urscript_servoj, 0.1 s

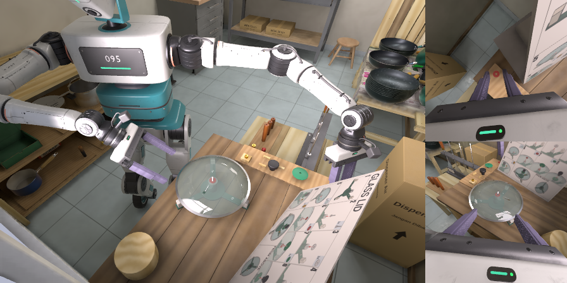R joints 89 16 -103 109 -105 28 -168, 365 181 126, 3 77 -64, 100 -4 0, 110. L joints 70 88 -81 55 98 -67 -11, 378 752 64, 23 9 -97, 39 -92 0, 38. Torso joints 345. Base. Camera 834 355 716, -70 -4 -71, -5 100 0
servoj([1.5556, 0.2858, -1.8058, 1.9012, -1.8282, 0.4846, -2.9331]) # right
rq_move(36) # right
servoj([1.2285, 1.5282, -1.4159, 0.9611, 1.7149, -1.1662, -0.1919]) # left
rq_move(180) # left
set_torso([0.345])
set_base([0.000, 0.000, 0.0000])

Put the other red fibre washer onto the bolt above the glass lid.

servoj([1.5555, 0.2850, -1.8059, 1.8998, -1.8265, 0.4844, -2.9344]) # right
servoj([1.2019, 1.5130, -1.4289, 0.9396, 1.7400, -1.1338, -0.2059]) # left
set_base([0.000, 0.000, 0.0002])
